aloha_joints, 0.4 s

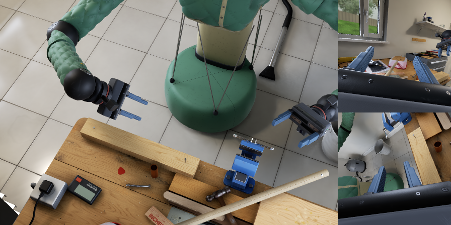R joints 71 27 -46 89 -68 94 -13, 800 -17 225, -29 70 -65, 89 -5 -46, 41. L joints 4 69 3 125 15 -2 -127, 720 419 252, 82 -50 28, -48 -87 -13, 89. Torso joints 497. Camera 1375 328 1300, -48 -21 -85, -39 92 -1
[0.062, 1.205, 0.060, 2.179, 0.254, -0.027, -2.211, 0.81, 1.238, 0.474, -0.810, 1.552, -1.188, 1.635, -0.223, 0.37, 0.497]

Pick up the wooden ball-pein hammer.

[0.330, 1.297, -0.250, 2.065, 0.106, 0.215, -2.220, 0.39, 1.263, 0.415, -0.847, 1.503, -1.161, 1.693, -0.220, 0.37, 0.497]
